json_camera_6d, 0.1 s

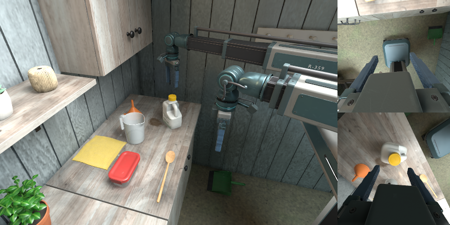R 18 -169 1115, 0 83 56, 57 46 -68, 70. L 182 98 713, -1 84 55, 27 -52 81, 80. Camera 1632, 0 -83 -55
{"right": {"position": [0.018, -0.169, 1.115], "rotation": [0.821, -0.320, 0.473, 0.571, 0.455, -0.684], "gripper": 0.070}, "left": {"position": [0.182, 0.098, 0.713], "rotation": [-0.962, -0.154, 0.227, 0.275, -0.525, 0.806], "gripper": 0.080}}

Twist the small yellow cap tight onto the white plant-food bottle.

{"done": true}
